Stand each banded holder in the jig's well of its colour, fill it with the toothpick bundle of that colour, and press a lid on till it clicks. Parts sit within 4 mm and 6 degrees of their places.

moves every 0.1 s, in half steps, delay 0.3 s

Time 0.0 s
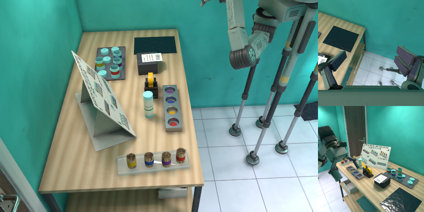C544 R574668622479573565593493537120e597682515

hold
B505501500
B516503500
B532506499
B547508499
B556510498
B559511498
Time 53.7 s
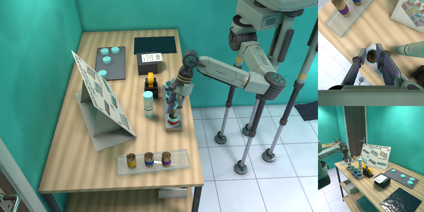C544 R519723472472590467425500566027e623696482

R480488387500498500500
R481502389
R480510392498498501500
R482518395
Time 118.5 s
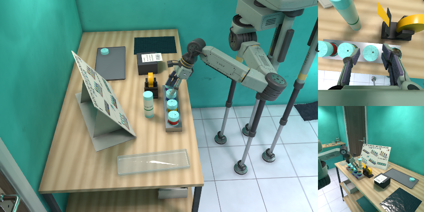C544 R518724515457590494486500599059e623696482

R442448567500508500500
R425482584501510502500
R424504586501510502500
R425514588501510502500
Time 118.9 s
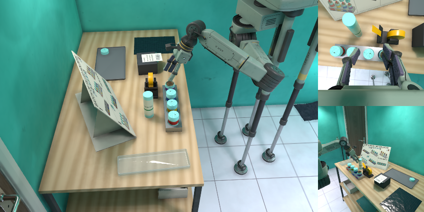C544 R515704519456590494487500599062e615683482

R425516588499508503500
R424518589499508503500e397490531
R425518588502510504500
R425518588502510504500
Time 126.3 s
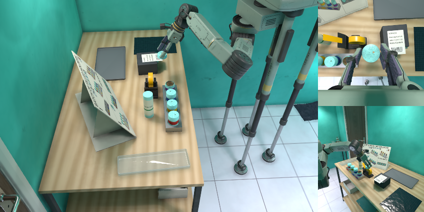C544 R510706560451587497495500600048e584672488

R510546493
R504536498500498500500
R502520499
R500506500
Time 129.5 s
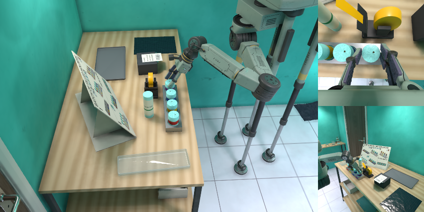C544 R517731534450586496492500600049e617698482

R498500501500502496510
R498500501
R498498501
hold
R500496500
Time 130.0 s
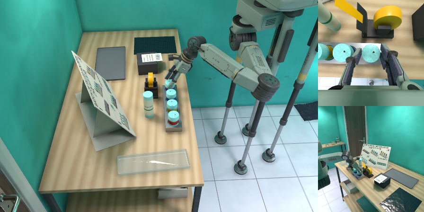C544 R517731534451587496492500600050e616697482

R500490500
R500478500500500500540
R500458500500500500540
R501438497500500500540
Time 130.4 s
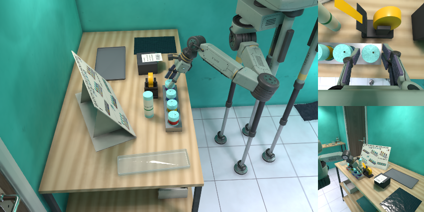C544 R517731534451587496493500600059e616697482

R509422491500500500540
R516416483500500500540
R522424478500498500539
R523434475
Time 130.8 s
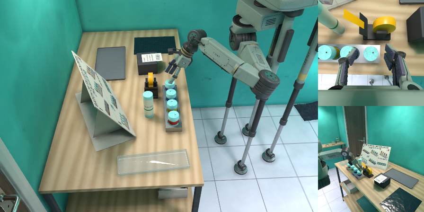C544 R517721534451587496493500600077e615692482

R520456481
R513474487
R506488495
hold
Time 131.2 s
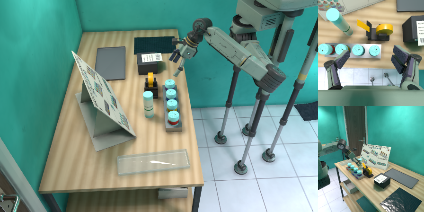C544 R522706530451587496492500600112e619686482

hold
hold
hold
hold
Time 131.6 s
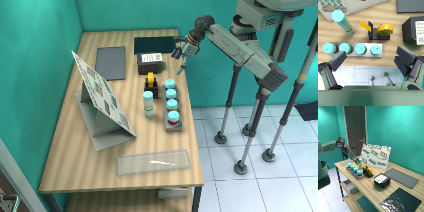C544 R523703529451587496492500600120e621684483

hold
hold
hold
hold
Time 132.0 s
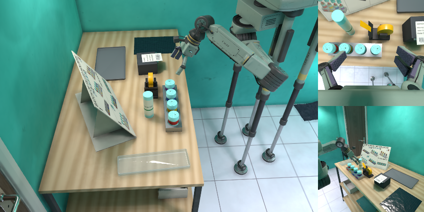C544 R523703529451587496492500600120e621684483

hold
hold
hold
hold
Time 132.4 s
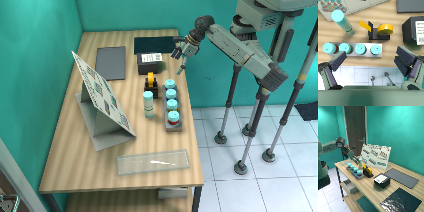C544 R523703529451587496492500600120e621684483

done
